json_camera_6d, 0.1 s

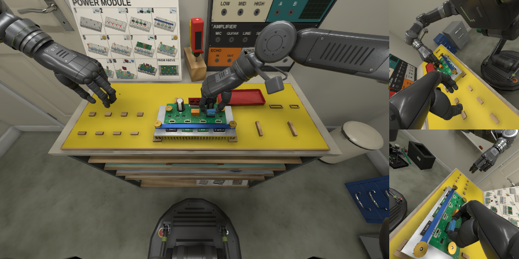R 56 -62 422, -2 54 84, -100 -1 -2, 11, tips 14 30 123, 16 67 125, 6 45 63, -10 43 56, -22 42 51. L -267 -81 364, 0 54 84, -98 -15 10, 34, tips 15 -22 124, 24 -71 125, 7 -71 125, -10 -40 66, -21 -39 60. Base. Head 0 45. Camera 410, 0 -54 -84
{"right": {"position": [0.056, -0.062, 0.422], "rotation": [0.005, 0.844, -0.536, -1.000, -0.007, -0.019], "gripper": 0.011, "thumb": [0.014, 0.030, 0.123], "index": [0.016, 0.067, 0.125], "middle": [0.006, 0.045, 0.063], "ring": [-0.010, 0.043, 0.056], "little": [-0.022, 0.042, 0.051]}, "left": {"position": [-0.267, -0.081, 0.364], "rotation": [-0.175, 0.830, -0.529, -0.985, -0.147, 0.095], "gripper": 0.034, "thumb": [0.015, -0.022, 0.124], "index": [0.024, -0.071, 0.125], "middle": [0.007, -0.071, 0.125], "ring": [-0.010, -0.040, 0.066], "little": [-0.021, -0.039, 0.060]}, "base": [0.000, 0.000, 0.000], "head": [0.000, 0.785]}

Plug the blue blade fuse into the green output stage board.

{"right": {"position": [0.056, -0.057, 0.430], "rotation": [0.005, 0.844, -0.537, -1.000, -0.006, -0.018], "gripper": 0.000, "thumb": [0.020, 0.071, 0.102], "index": [0.023, 0.025, 0.103], "middle": [0.006, 0.044, 0.063], "ring": [-0.010, 0.043, 0.055], "little": [-0.022, 0.041, 0.051]}, "left": {"position": [-0.267, -0.081, 0.365], "rotation": [-0.175, 0.830, -0.529, -0.985, -0.147, 0.096], "gripper": 0.035, "thumb": [0.015, -0.022, 0.124], "index": [0.024, -0.072, 0.125], "middle": [0.007, -0.072, 0.125], "ring": [-0.010, -0.040, 0.066], "little": [-0.022, -0.039, 0.060]}, "base": [0.000, 0.000, 0.000], "head": [-0.001, 0.785]}
